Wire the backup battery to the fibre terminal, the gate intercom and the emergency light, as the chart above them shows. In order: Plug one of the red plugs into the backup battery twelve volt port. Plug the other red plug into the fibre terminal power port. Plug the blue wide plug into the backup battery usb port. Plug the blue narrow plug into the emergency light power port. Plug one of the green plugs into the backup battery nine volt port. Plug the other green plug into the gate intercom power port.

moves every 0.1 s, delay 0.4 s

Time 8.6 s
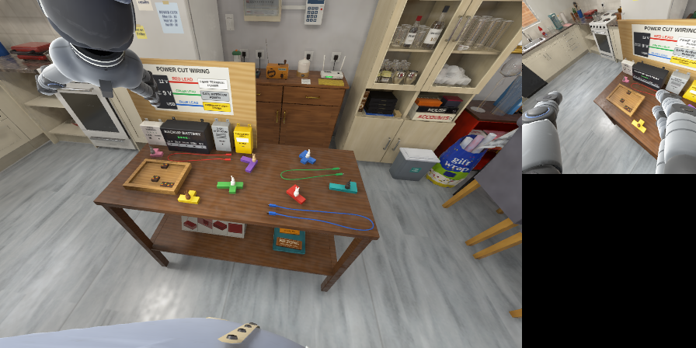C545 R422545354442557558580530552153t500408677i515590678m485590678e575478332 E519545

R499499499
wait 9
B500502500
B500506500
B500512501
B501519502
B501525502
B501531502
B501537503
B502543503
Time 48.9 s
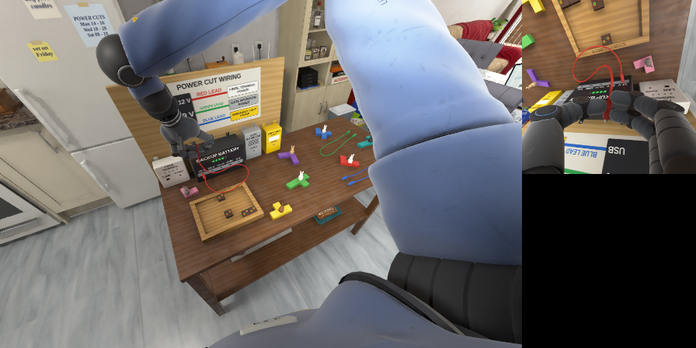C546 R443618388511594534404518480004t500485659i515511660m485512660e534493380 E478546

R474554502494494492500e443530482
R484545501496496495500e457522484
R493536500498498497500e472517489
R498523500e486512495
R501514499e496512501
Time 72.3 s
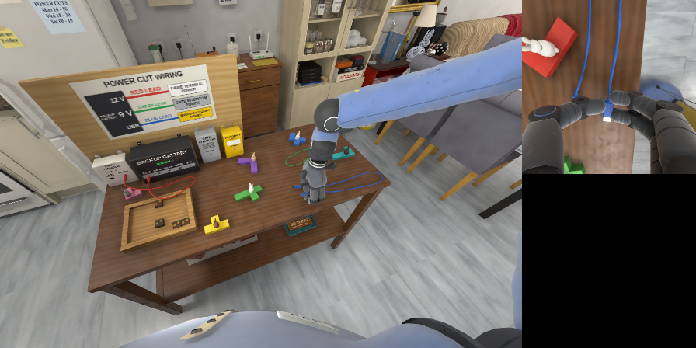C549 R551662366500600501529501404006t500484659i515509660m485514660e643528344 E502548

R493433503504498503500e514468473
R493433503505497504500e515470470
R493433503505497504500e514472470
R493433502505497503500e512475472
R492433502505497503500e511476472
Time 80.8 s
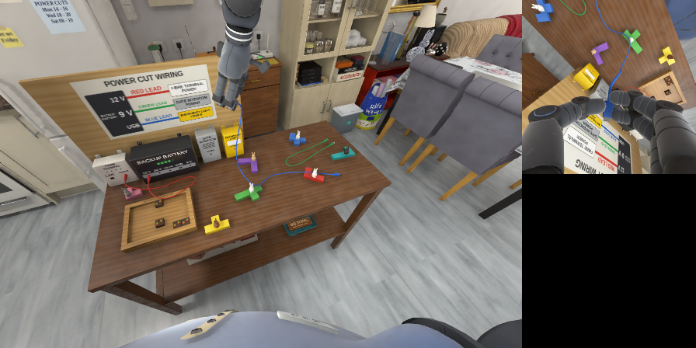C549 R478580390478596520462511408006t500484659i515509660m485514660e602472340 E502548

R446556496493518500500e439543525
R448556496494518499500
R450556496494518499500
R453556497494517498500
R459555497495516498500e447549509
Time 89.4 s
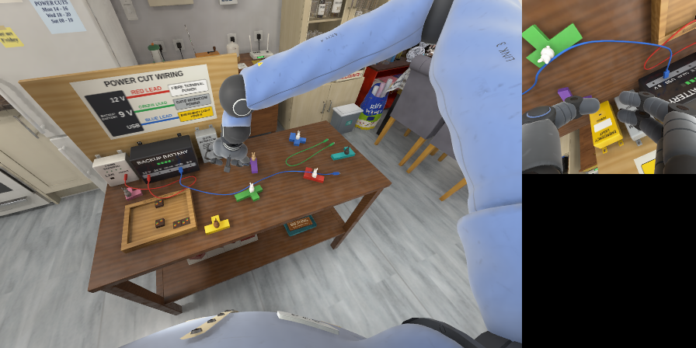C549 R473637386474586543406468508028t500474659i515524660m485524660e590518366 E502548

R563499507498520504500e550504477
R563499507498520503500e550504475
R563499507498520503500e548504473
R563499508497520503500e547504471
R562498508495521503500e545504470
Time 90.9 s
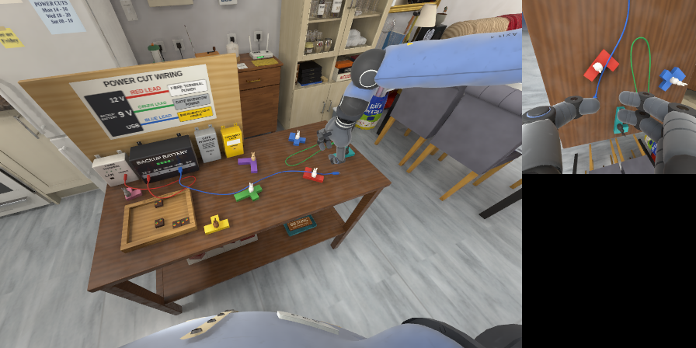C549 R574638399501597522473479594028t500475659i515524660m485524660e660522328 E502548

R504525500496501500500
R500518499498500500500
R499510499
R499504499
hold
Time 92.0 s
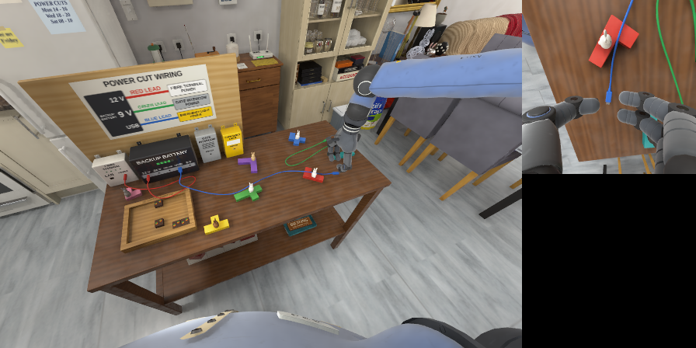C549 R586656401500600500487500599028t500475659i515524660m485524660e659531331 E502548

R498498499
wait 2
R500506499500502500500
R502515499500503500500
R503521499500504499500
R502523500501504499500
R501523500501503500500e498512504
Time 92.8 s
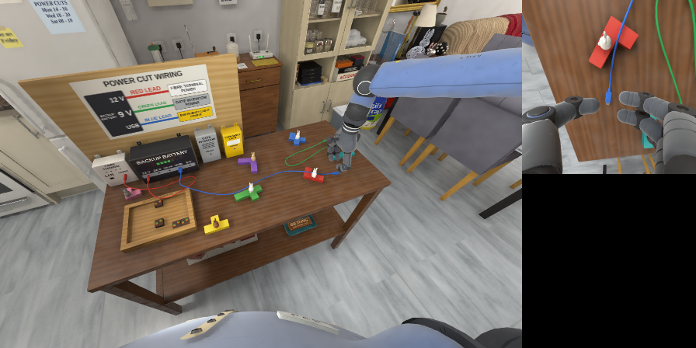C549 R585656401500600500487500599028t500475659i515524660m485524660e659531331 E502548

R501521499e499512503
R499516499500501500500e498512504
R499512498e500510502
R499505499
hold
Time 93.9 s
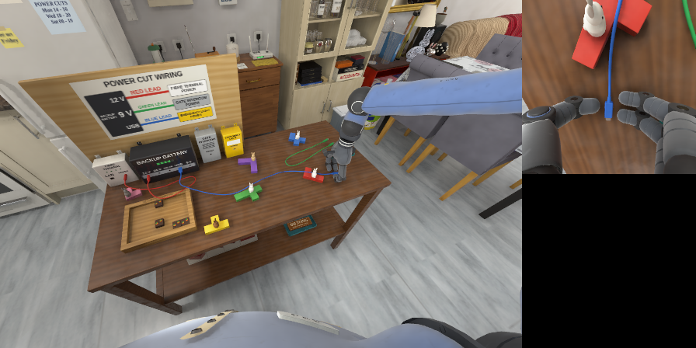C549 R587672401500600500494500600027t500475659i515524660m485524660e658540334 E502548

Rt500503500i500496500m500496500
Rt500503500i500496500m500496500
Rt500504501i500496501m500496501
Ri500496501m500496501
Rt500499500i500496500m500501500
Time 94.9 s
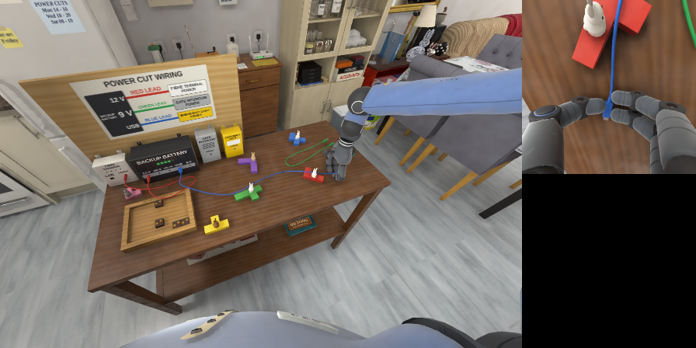C549 R587672401500600500494500600008t500483659i515512660m485514660e658540334 E502548

Rm500497499
Rt500504499i500499500
Ri500498499m500497499
Rt500504498i500497499
R499497499t500505498m500496499
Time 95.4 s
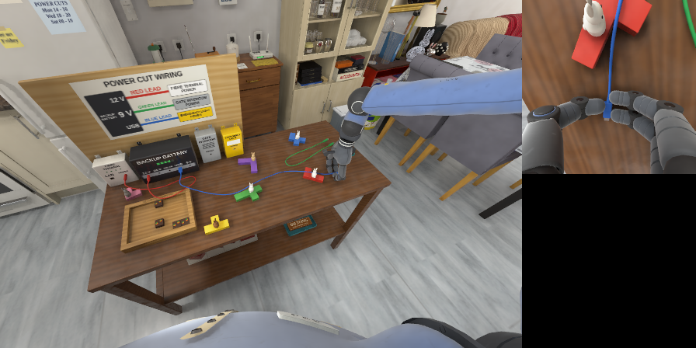C549 R587672401500600500494500600007t500483658i515510659m485514659e658540334 E502548

R499493499
R498484499501499500500t500503499i500498499m500497499
R496473499503499500500
R490461500505496499500e504482493
R482451501508492498500t500504498i500496499m500496498e501475494
R473445502511488498500e499471494
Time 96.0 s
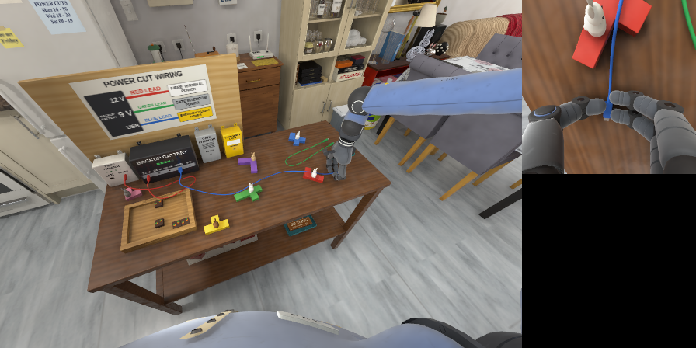C549 R587672401500600500494500600005t500484658i515510660m485514660e658540334 E502548

R467442503513485497500t500505497i500496498m500495498e497470495
R462442504514482496500e492471499
R457444505514480496500t500507496i500495497m500494497e489472501
R453449505514479496500e486474504
R448453506515477495500e481476508
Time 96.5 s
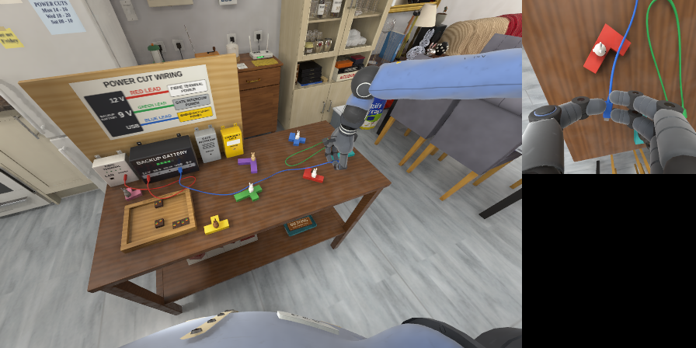C549 R580651402501599512483488598005t500484658i515510660m485513660e660529330 E502548

R444459507514474494500t500508496i500494497m500493497e478479511
R440465508513473493500e474483515
R438472509511472493500t500509495i500493496m500492496e472487517
R436481509508471492500e469491520
R435490510504471492500t500510495i500492496m500491496e464494523
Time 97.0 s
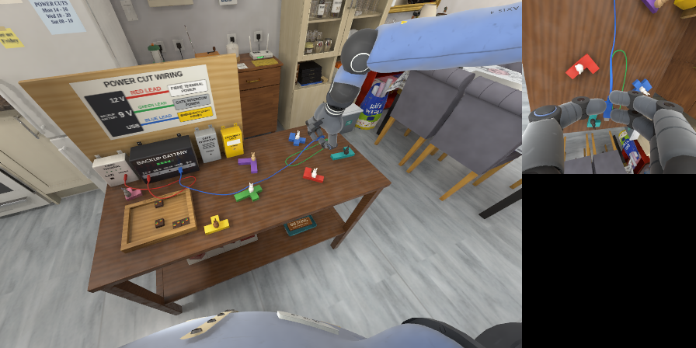C549 R557623406499592539447467578005t500484658i515509660m485513660e652513332 E502548

R434498510499471491500e458498527
R435506511495470490500t500511494i500491496e452501529
R435515511492470490500t500512493i500490495m500490495e445505530
R438525511490472490500e440510531
R443535510488474490500e436517531
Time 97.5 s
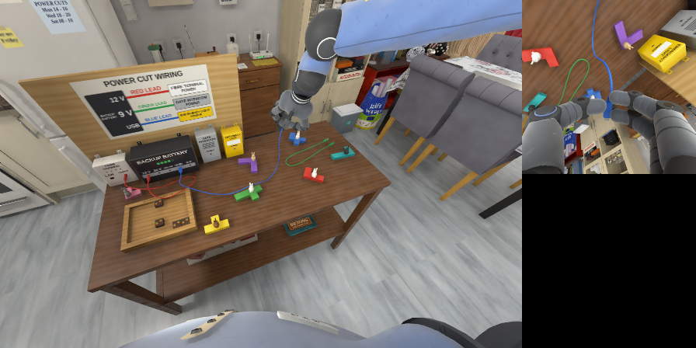C549 R524610411488586550412468535004t500484659i515509660m485513660e634503343 E502548

R450544509487476491500t500514492i500489493m500489494e435525530
R458553507486480493500e437531527
R467556506488485494500e443534522
R475555504490489495500t500515491i500488493m500487494e450537518
R484548502493492496500e462534513
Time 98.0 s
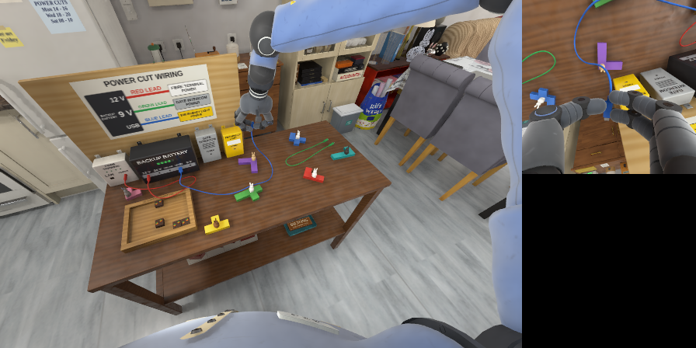C549 R491621416485595528402488488004t500484659i515509661m485513660e602505359 E502548

R492539501495496498500e475528509
R496528500498499499500t500516490i500487492m500486493
R499518499
R499508498
R499502499
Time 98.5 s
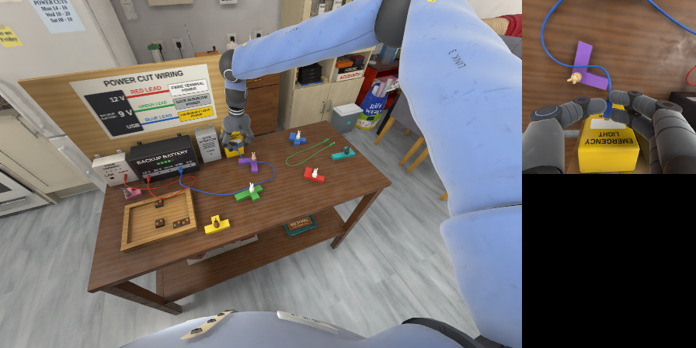C549 R476650419492600503407493463004t500485659i515509661m485513660e573522369 E502548

R499500499
hold
hold
hold
hold
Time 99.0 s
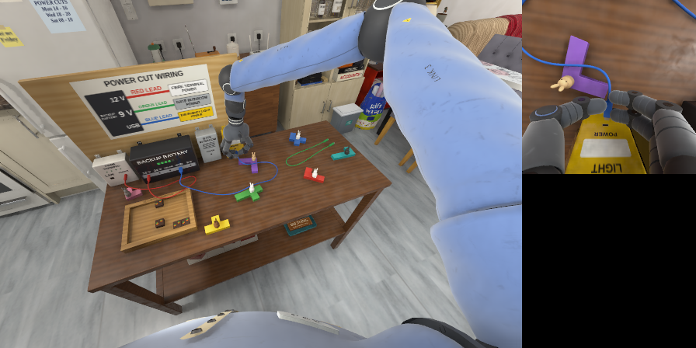C549 R475659419492600501408493463004t500485659i515509661m485513661e570528371 E502548

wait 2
R499498501498498499500
R499498504495497497500
R498499505494497496500
R498499504496497497500
R499498502498498498500
R499498501
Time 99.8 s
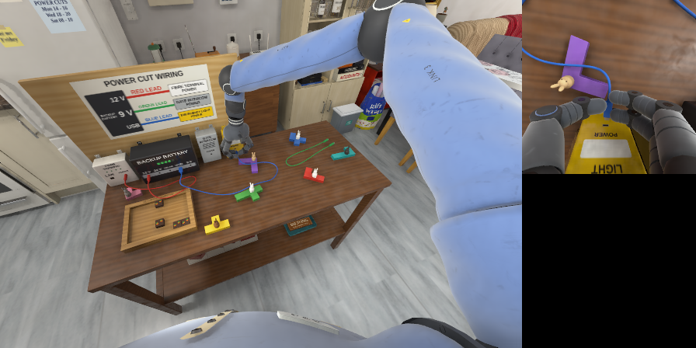C549 R475659419493600500408493462004t500485659i515509661m485513661e569528371 E502548

R498499501
R498499502
R498500503
R497502504502500501500
R497501504505500502500
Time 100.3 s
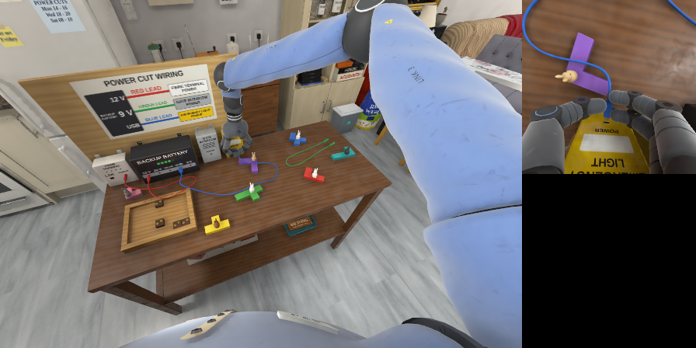C549 R475659421497600493409494458004t500485659i515509661m485513661e562528371 E502548

R498499504507500503500
R497498505505500502500
R497498506
R496498508
R495498508
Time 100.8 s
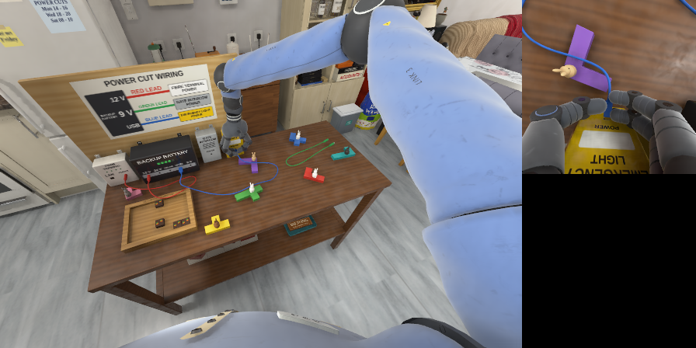C549 R474660423496600496409495458004t500485659i515509661m485513661e562529371 E502548

hold
hold
hold
R498498503
R498498501
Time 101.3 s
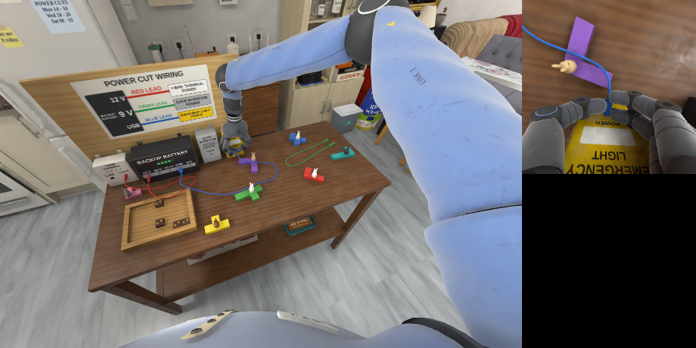C549 R473660425494600500409495458004t500485659i515509661m485513661e563529372 E502548

R499498500
R499498499
R499498498
hold
hold
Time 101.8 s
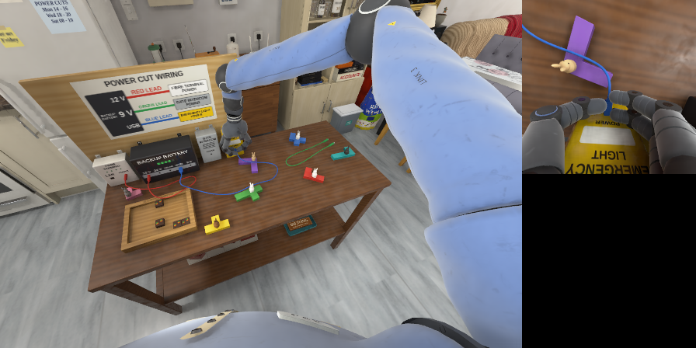C549 R473660425494600501409495458004t500485659i515509661m485512661e564529372 E502548

R499499500t500509495i500493496m500492496
R498499501t500500499i500499500m500499500
Rt500498500i500502500m500501500
R499499500t500497500i500503500m500503500
Rt500496500i500505500m500505500
R500498499t500493500i500511499m500509500
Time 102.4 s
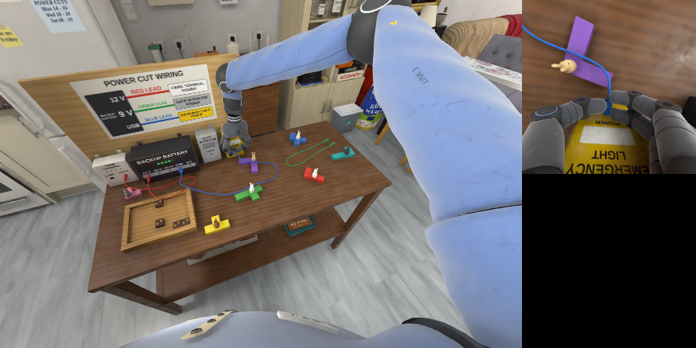C549 R473660425494600501409495458004t500485659i515509661m485512661e564529371 E502548

Rt500492500i500513499m500515500
Ri500510499m500515500
R499499499t500497499m500511499
Rm500506499
hold
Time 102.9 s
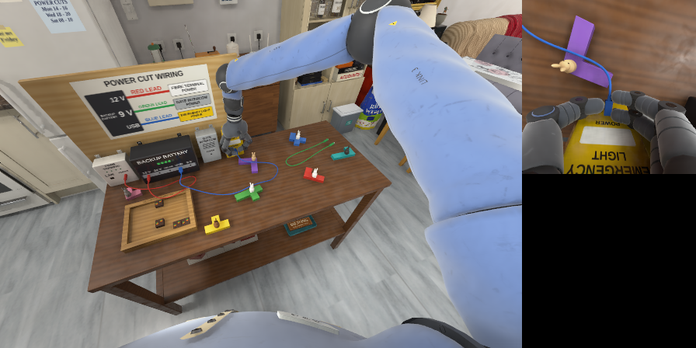C549 R473660425494600501410495458013t500480659i515514661m485515660e564529371 E502548

Rm500501500
Rm500496501
R500499498m500495501
Rm500495501
Rm500496500
hold
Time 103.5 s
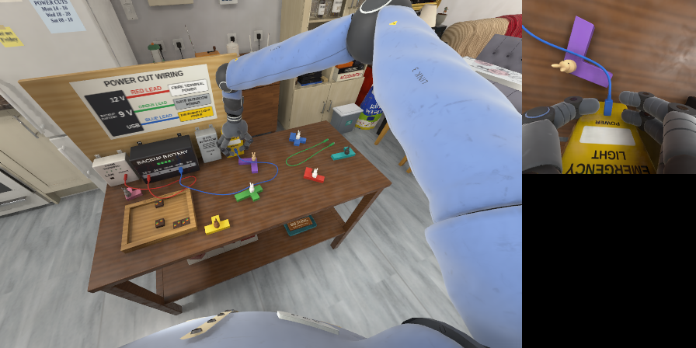C549 R473660425494600500409495458031t500474658i515524660m485531659e564529371 E502548

hold
R500495497
R501490493e501494499
R504481488e507486497
R506473483
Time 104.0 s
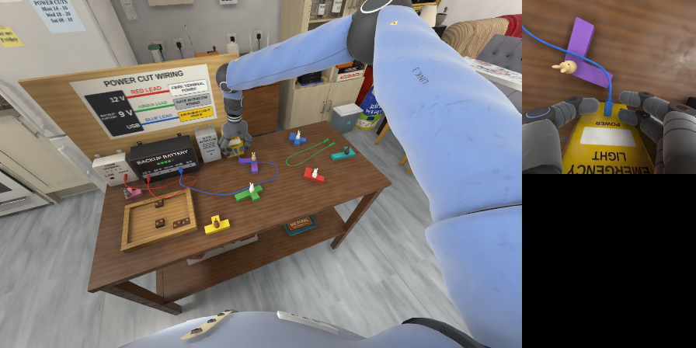C549 R474660425494600500409495458028t500474658i515524660m485525660e565529371 E502548

R507465479
R508463477500500500500
R508465480501501501500
R511473486503502501500e522481492
R516482495506504502500e525488493
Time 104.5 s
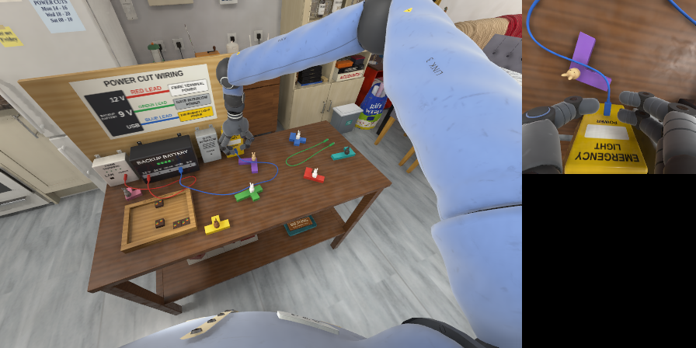C549 R476653420494600501409495458028t500474658i515524660m485524660e569523370 E502548

R522490502508507503500e532497494
R529496508511510504500e541502493
R536499512514512504500e546503491
R545500516515515505500e550507489
R551499519515517505500e550508487
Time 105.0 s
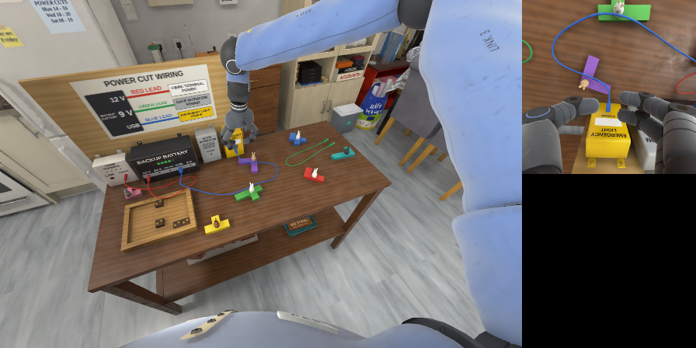C549 R482638413492599507408496461028t500474658i515524660m485524660e582512366 E502548

R555499521515518504500e547508486
R556499522513519504500e543510486
R557500523510519504500e539510486
R557500524507520503500e534509487
R557499524503520502500e527508489
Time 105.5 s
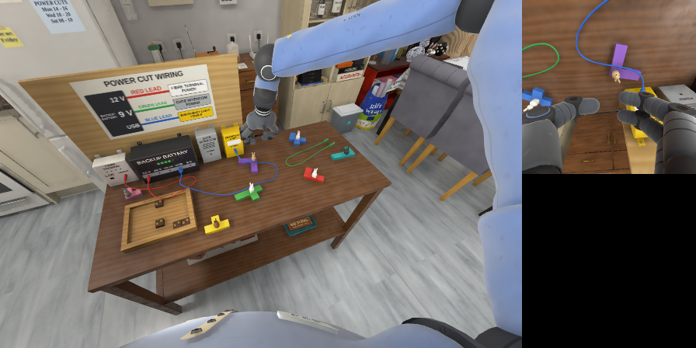C549 R503637421489594533402494483028t500474658i515524660m485524660e606513360 E502548

R557499524499519501500e521507491
R557498525495519501500e516506493
R557498526491520501500e509506497
R556497526487520501500e501505501
R555497526485519501500e493506506
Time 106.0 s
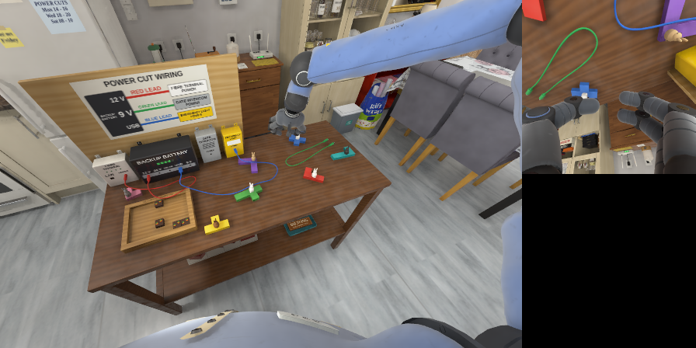C549 R534637435498587549402488518028t500474658i515524660m485524660e625516353 E502548

R552498525483518501500e483509512
R548500523482516501500e473511518
R540505519482514500500e464517523
R532511515483511500500
R522520511486508500500
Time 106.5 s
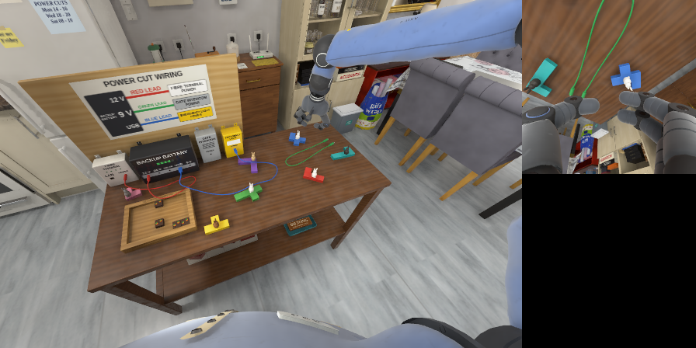C549 R565637448510595530415492552028t500474658i515524660m485524660e629518351 E502548

R516526508489506500500
R509527504493504499500
R503524501496501499500
R500517499
R499510498500500499500
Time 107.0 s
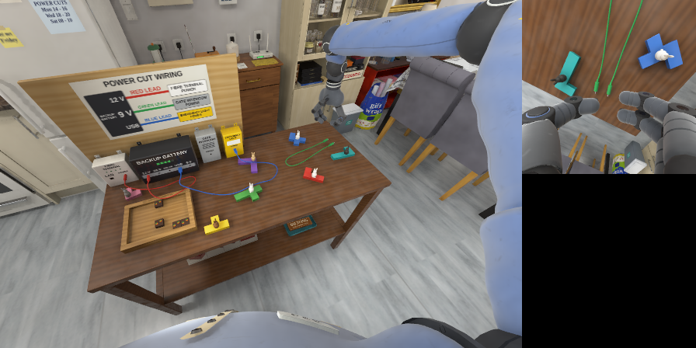C549 R586643457510599497429510570028t500474658i515524660m485524660e613527361 E502548

R499503499
hold
hold
hold
hold
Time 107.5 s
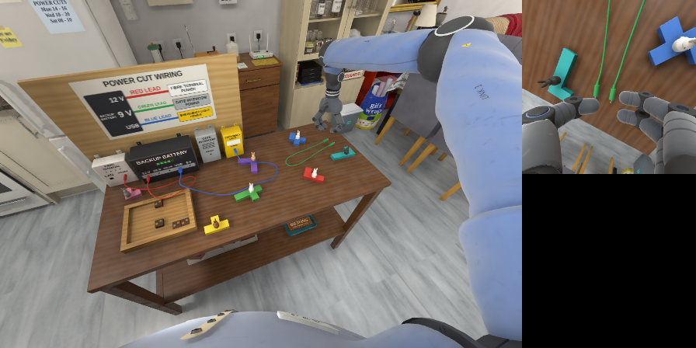C549 R588655459511599488432516571028t500474658i515524660m485524660e605537366 E502548

hold
R499498498
hold
R499498498
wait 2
R499509498500504500500
R499520498500508500500
R499530498500508500500e489527506
R499530499500507500500e490524505
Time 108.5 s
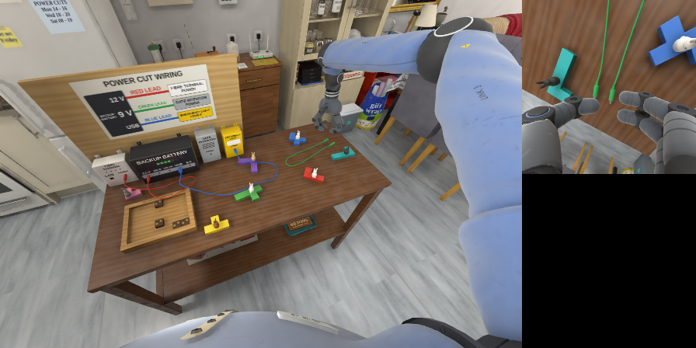C549 R588655459511599489432516572028t500474658i515524660m485524660e605538366 E502548

R499525498
R499517498
R499507499
R499502498
hold
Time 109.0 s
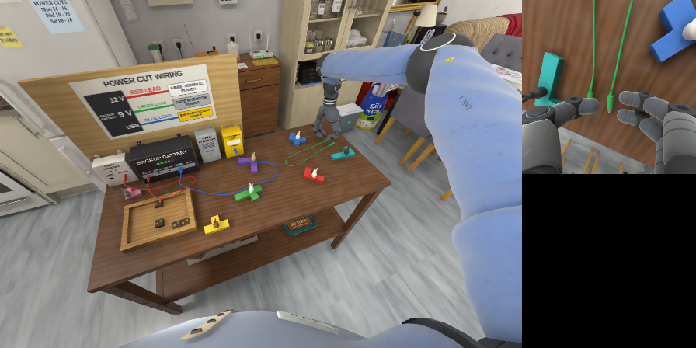C549 R588666458509599487440516579028t500474658i515524660m485524660e603545367 E502548

hold
hold
hold
R499500499
R499501499
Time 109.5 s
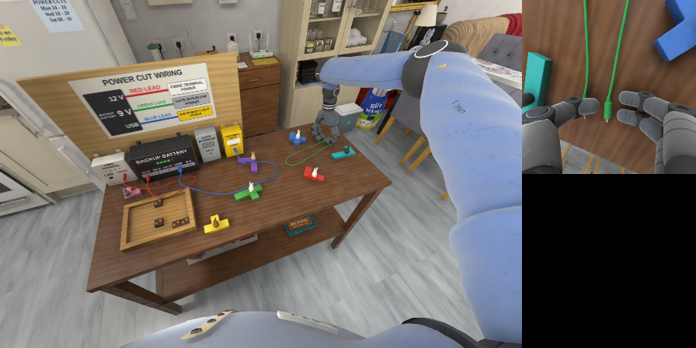C549 R588670458509599487441516579028t500474658i515524660m485524660e602548367 E502548

hold
Rm500501501
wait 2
Rt500504500i500497501m500497501
Rt500505500i500496501m500496501
hold
Rt500504500i500495500m500495500
Ri500495500m500495500
Rt500503500i500495500
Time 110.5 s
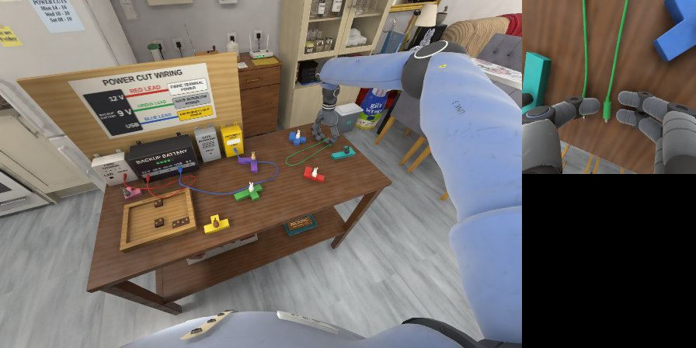C549 R588670459509599488441515579024t500476658i515522660m485522660e602548368 E502548

Rt500503500i500496500m500496500
Rt500504500i500496501m500496501
Rt500504500i500496501m500496501
Rt500501500i500496501m500496501
Rt500498500i500495500m500501500
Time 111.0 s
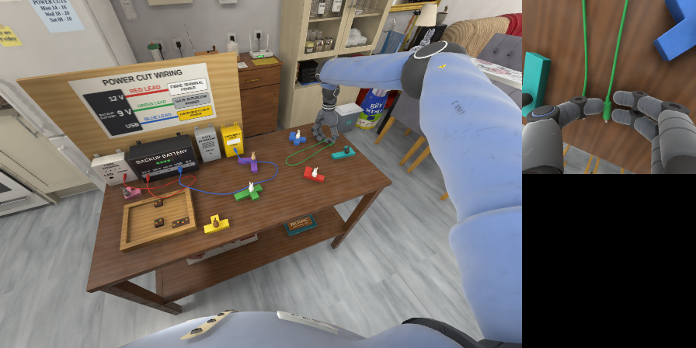C549 R588671459509599487441515579011t500481658i515515659m485515659e602548367 E502548

Ri500495500m500501500
Ri500494500
Ri500495500
Rt500505498i500498498m500498499
Ri500499498m500497499
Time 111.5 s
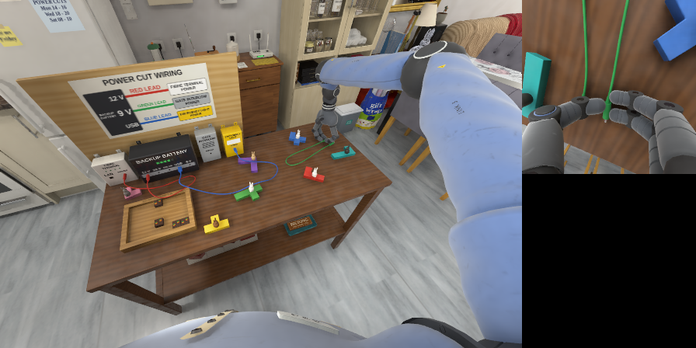C549 R588671459509599487441516579006t500483659i515509660m485512660e602548368 E502548

Ri500499498
hold
hold
R499494498
R499488498
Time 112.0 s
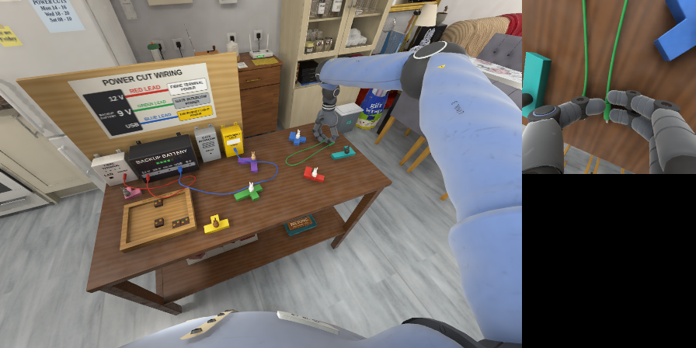C549 R588671459509599487441516579004t500483658i515507660m485512660e602548368 E502548

R498478497502500500500
R494468496504499500500t500504498i500497498m500497499
R488455493507498499500t500505498i500496498
R480447489510496499500e531460482
R472442486513494500500t500506498i500495498m500496498e535458478
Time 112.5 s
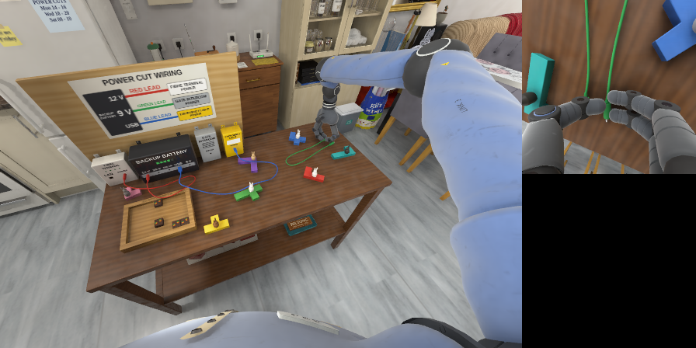C549 R588668458509599488441515579003t500484658i515507660m485511660e603547367 E502548

R466441483515492500500t500506497i500495497m500495498e534461476
R460443482516490500500t500507497i500494497e530466476
R456448479516489501500t500507496i500493496m500494497e525471478
R451455477516489501500t500508496m500493497e519476481
R447461476516488501500i500492496e514481485
